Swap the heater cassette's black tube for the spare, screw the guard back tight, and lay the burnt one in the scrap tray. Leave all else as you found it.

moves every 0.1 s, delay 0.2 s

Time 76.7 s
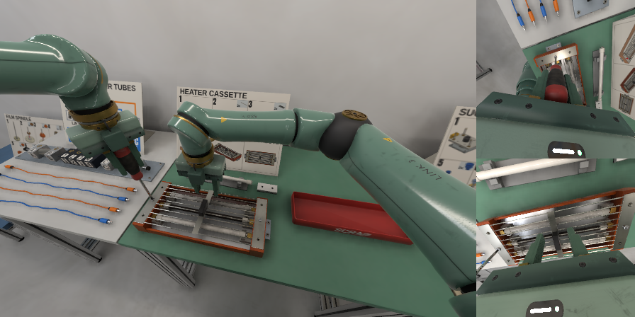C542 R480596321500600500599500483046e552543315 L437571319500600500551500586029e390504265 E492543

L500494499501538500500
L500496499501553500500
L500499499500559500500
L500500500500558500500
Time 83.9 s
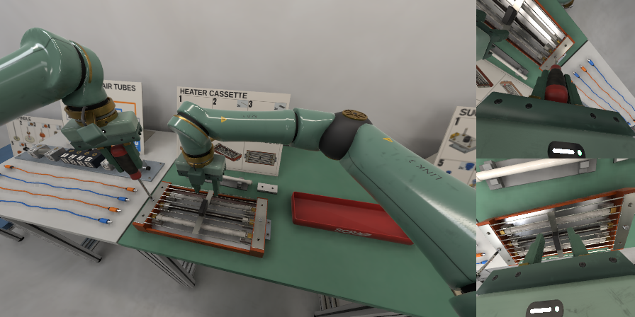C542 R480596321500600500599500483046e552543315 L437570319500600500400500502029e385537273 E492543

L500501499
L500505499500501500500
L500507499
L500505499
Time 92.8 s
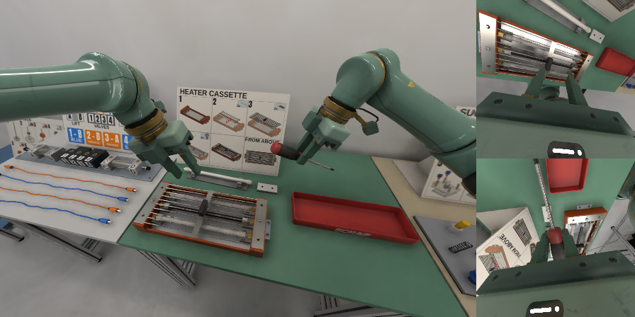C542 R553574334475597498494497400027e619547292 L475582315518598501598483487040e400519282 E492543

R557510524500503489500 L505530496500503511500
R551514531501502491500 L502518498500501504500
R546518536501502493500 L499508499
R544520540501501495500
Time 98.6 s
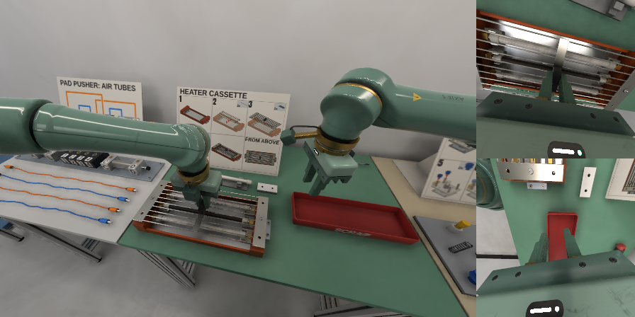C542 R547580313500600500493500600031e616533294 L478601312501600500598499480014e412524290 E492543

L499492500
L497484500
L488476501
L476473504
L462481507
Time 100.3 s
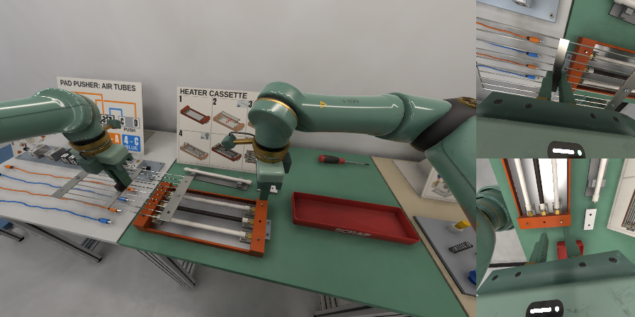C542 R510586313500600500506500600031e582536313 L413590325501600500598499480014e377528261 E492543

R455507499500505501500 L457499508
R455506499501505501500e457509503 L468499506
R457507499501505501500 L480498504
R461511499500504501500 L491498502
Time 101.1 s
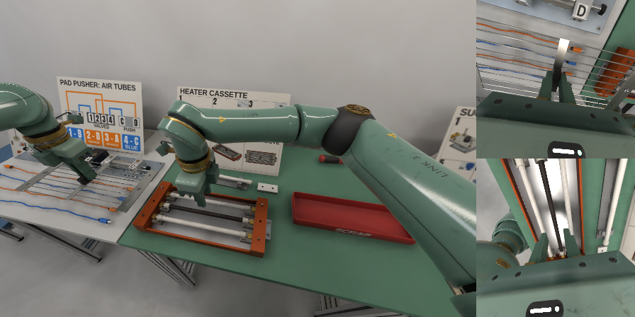C542 R477595312501600500519500598031e549542315 L392590329501600501598500481014e375530257 E492543

L501498499
hold
hold
hold
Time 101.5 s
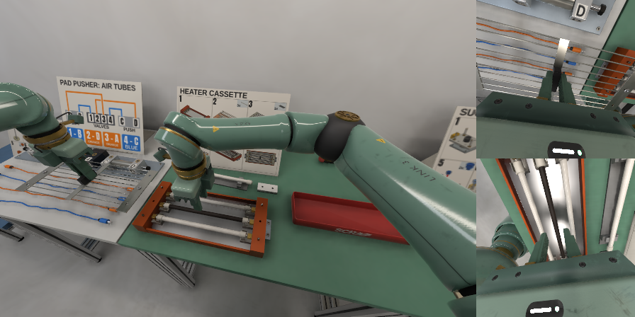C542 R477597313500600500519500598031e549543315 L392590329501600501598500480014e375530257 E492543

R501508499
R501517499
R501526498
R501530498
R501526499
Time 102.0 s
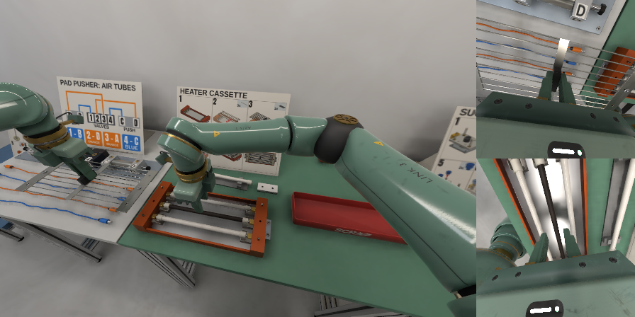C542 R477604312500600500519500598031e549547314 L392590328501600501598500480014e375530257 E492543

R500518499
R500509499
hold
hold
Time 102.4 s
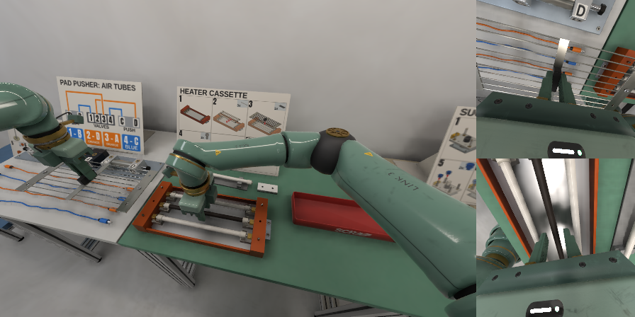C542 R477612312500600500519500598031e549553314 L392590328501600501598500480014e375530257 E492543

R500499500500500500469
hold
hold
hold
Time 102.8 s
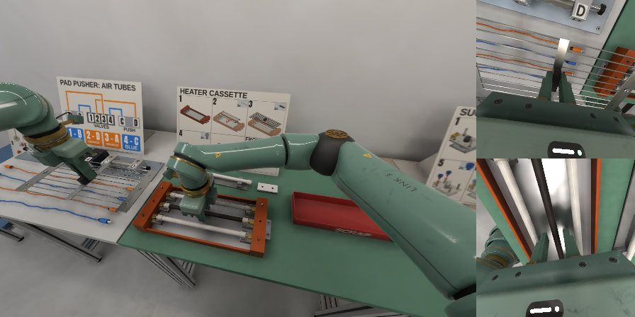C542 R477612312500600500519500598012e549553314 L392590328501600501598500480014e375530257 E492543

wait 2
R501494499
R501488499
R501484499
R501480499e501492501
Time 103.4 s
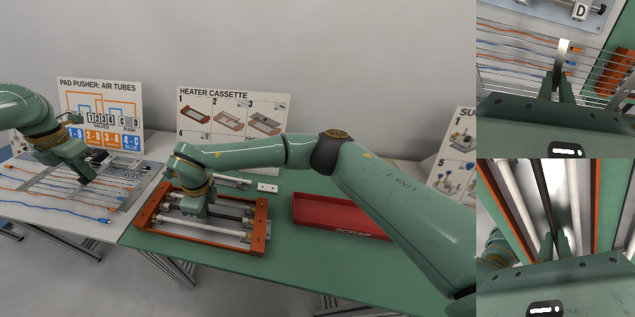C542 R477610312500600500519500598011e549551314 L392590328501600501598500480014e375530257 E492543

R508471500
R518465501
R537474501
R555489501
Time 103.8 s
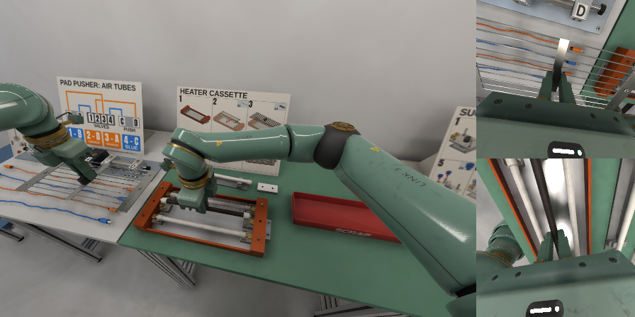C542 R480600312500600501519499598011e553545315 L392590329501600501598500480014e375530257 E492543

R563497502
R564499502
R564500501e561501486
R564500501
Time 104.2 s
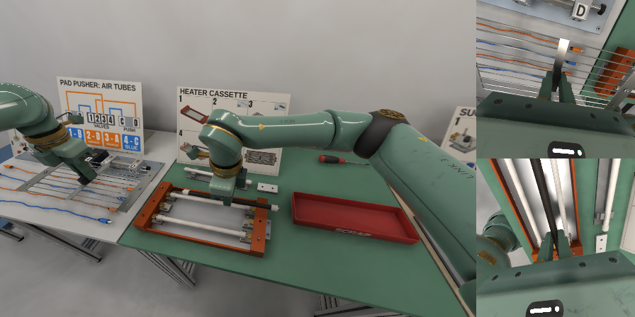C542 R502595313499600501519499598011e578542314 L392590329501600501598500480014e375530257 E492543

R564501501
R564501501
R564500501
R564500501
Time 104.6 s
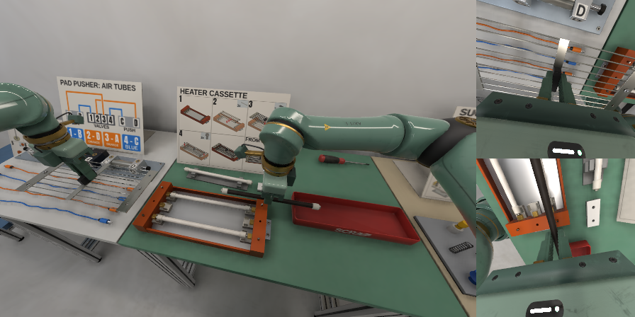C542 R530595314499600500519500598011e605542304 L392590329501600501598500480014e375530257 E492543

R560501501
R555501501
R541500501
R526500500
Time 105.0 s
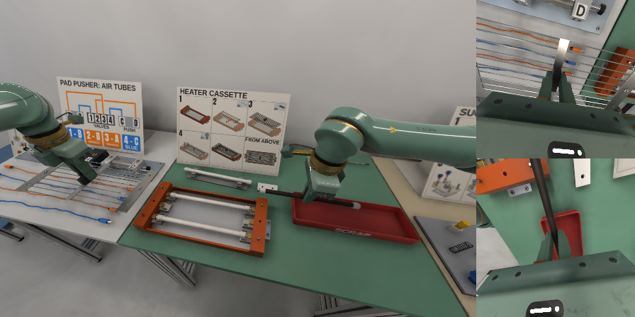C542 R558596315499600500519500598011e625541286 L392590329501600501598500480014e375530257 E492543

R512500500
hold
R501499500500500499500
hold
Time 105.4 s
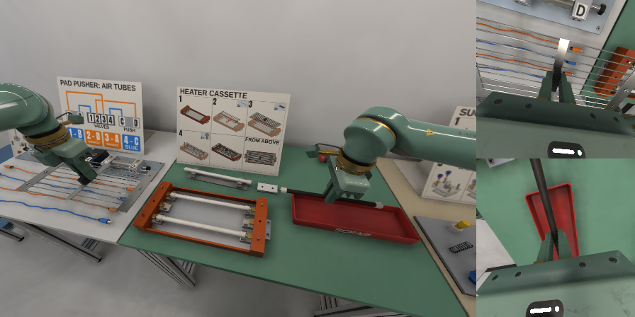C542 R565596316500600500519500598011e628540280 L392590329501600501598500481014e375530257 E492543

hold
R500500499
hold
R500500499
hold
R500500499
hold
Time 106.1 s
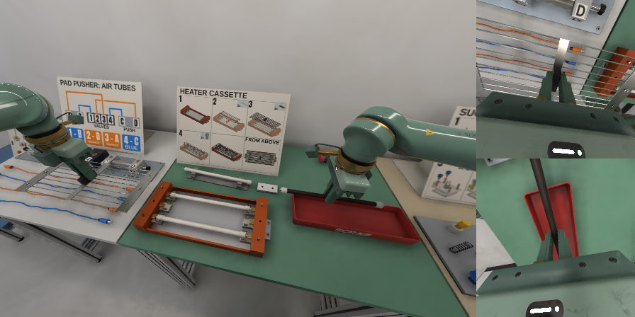C542 R565596316500600500519500598011e628540281 L392590329501600501598500480014e375530257 E492543

hold
R506501498
R513503497
R525506494
R534510492
R536516492
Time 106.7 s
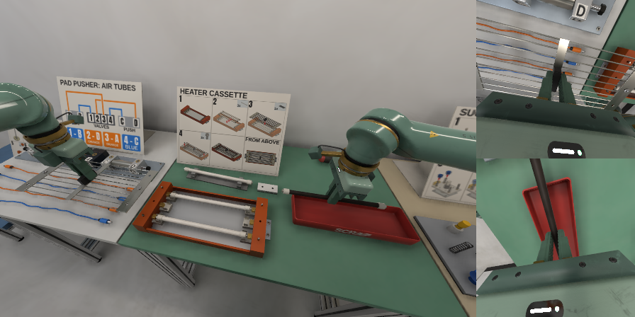C542 R571598314500600500519500598011e632541275 L392590329501600501598500480014e375530257 E492543

R531522494
R518525496
R506525498
R501520500
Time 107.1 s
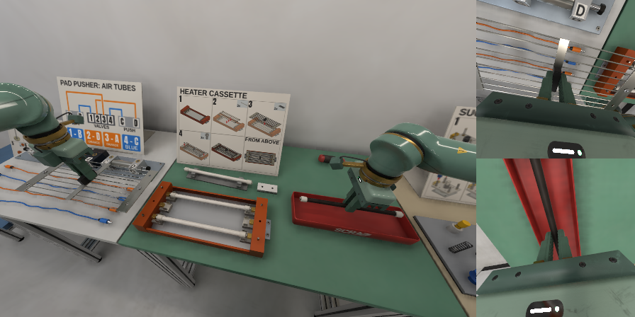C542 R583605312500600500519500598011e636542264 L392590329501600501598500480014e375530257 E492543

R500515500
R499511500
R499508499
hold
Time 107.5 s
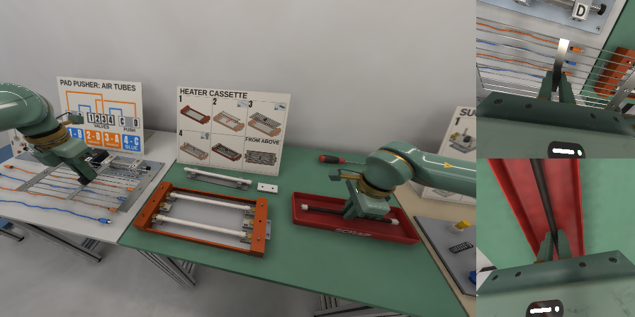C542 R584614312501600500519500598011e636544265 L392590329500600501598500480014e375530257 E492543

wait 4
R501499500
hold
hold
hold
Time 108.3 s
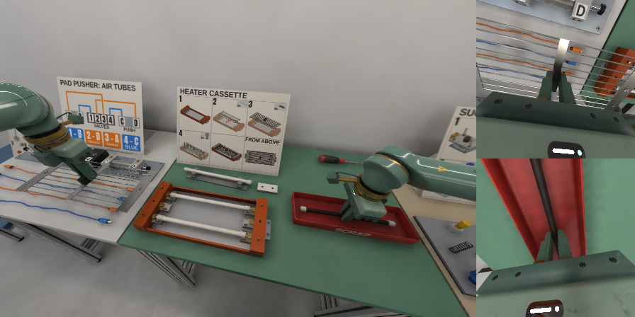C542 R584615312500600500519500598011e636544265 L392590329501600501598500480014e375530257 E492543

R500499499500499500514
R500499499500499501511
hold
R500500500
hold
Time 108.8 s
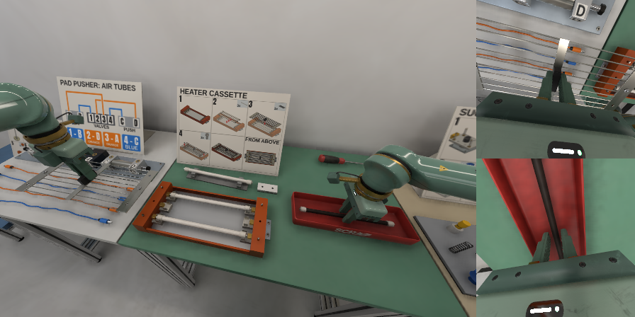C542 R584615312500600500518500598022e636544265 L392590329501600501598500480014e375530257 E492543

hold
R500496499
R501489499
R501477500
R500462500
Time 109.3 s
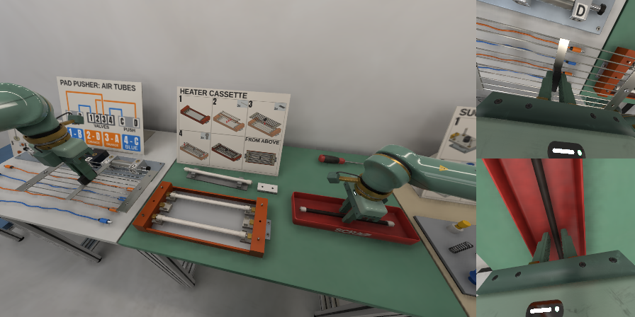C542 R584613312500600500518500598022e636543264 L392590329501600501598500480014e375530257 E492543

R492456502500501499500
R478460507
R464471513499500500503
R456486516499500500500e476495547
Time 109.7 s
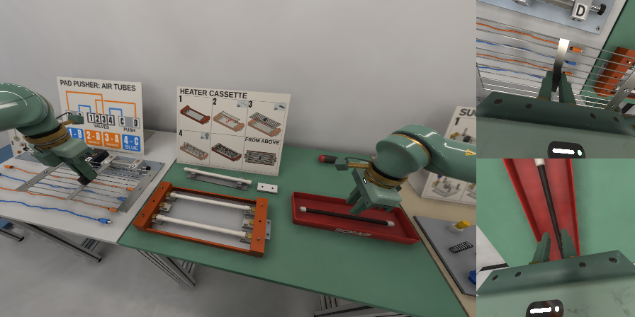C542 R581598313500600501519499598022e635541268 L392590329500600501598500480014e375530258 E492543

R453496517500501500500e472496547
R453499517
R453499516500501501500
R453499516
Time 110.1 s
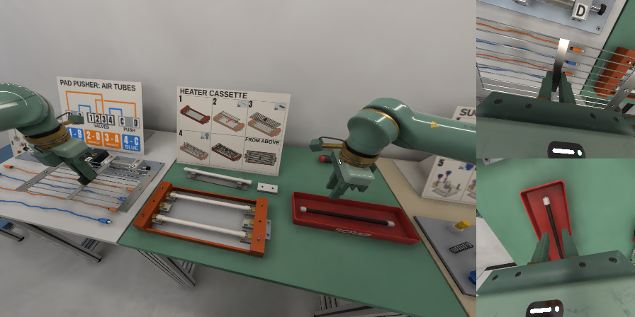C542 R560593321500600500519500598025e623540287 L392590329500600501598500480014e375530257 E492543

R453499517501501500504
R453499517501501500500
R453499517
R452499517500501501500
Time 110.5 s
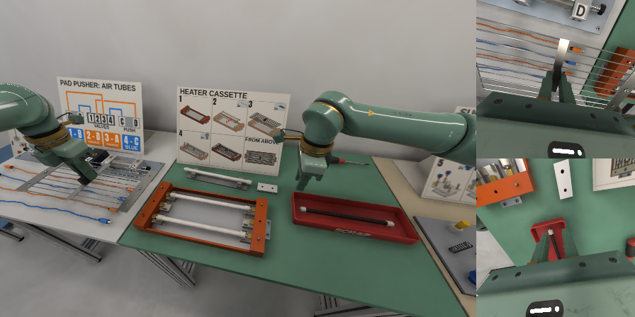C542 R539593328501600500521500598029e606540303 L392590329500600501598500480014e375530257 E492543

R452498517501501501503
R453498517501501501500
R453499517
R452499517
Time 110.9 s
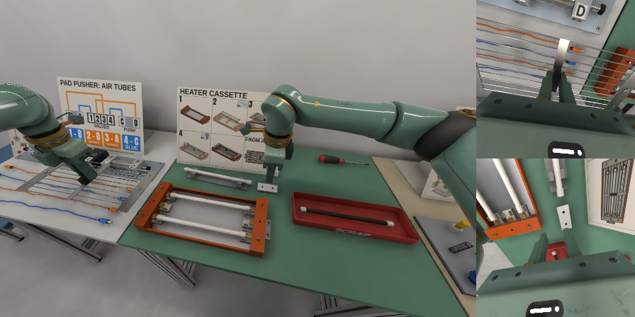C542 R521592335501600500522500598032e586539312 L392590329500600501598500480014e375530257 E492543

R452499517501501501503
R453499517
R454499517
R454499517501501500500
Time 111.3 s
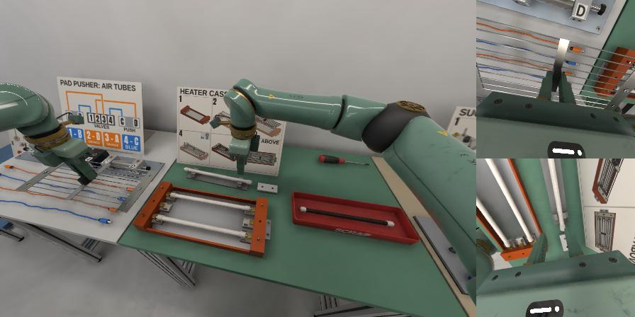C542 R498592343500600499523501597035e564538316 L392590329500600501598500481014e375530257 E492543

R453499517
R455499517501501501500
R463499514501501501503
R475499510
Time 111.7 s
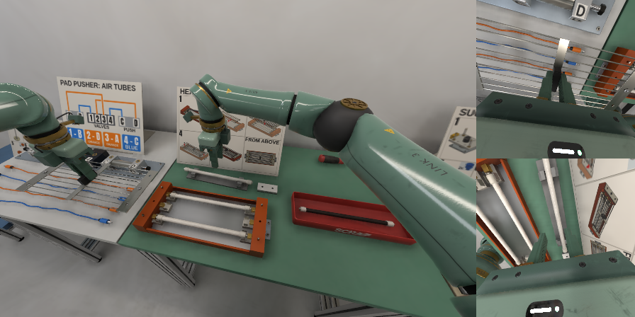C542 R480591350501600499524501597035e538537312 L392590329500600501598500481014e375530257 E492543

R486499506
R495500503
hold
hold
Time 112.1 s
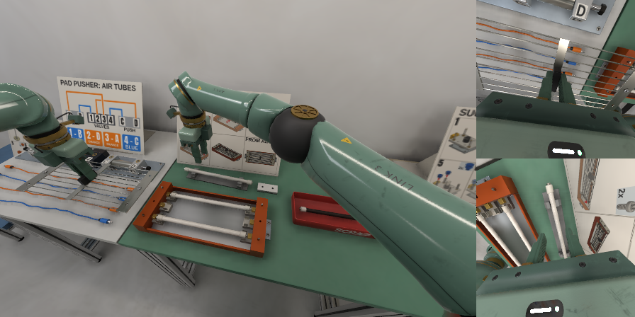C542 R470591353500600499525501597038e525537306 L392590329501600501598500480014e375530257 E492543

hold
hold
R505505498
R511512497
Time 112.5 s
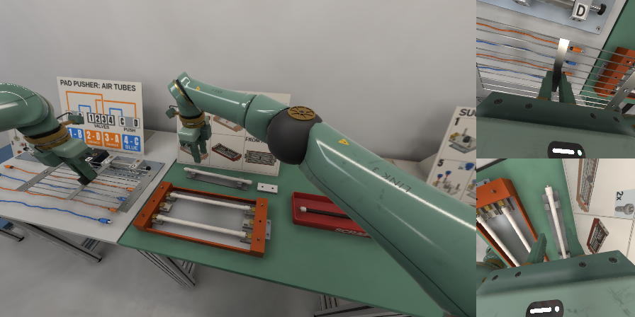C542 R471591353500600500525500597038e525537306 L392590329501600501598500480014e375530257 E492543

R520523495
R526532493
R524538493e534527510
R518539494
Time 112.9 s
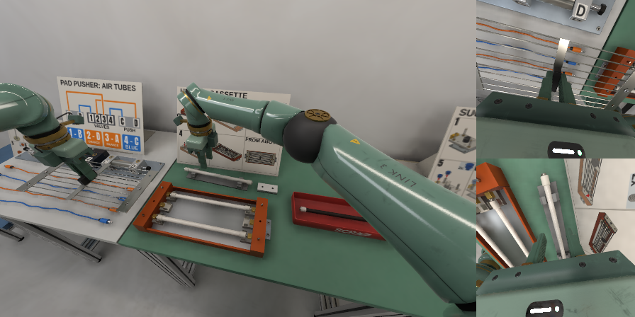C542 R479603351500600500525500597038e538543312 L392590329501600501598500480014e375530257 E492543

R509529497
R503518498
R500508499
hold
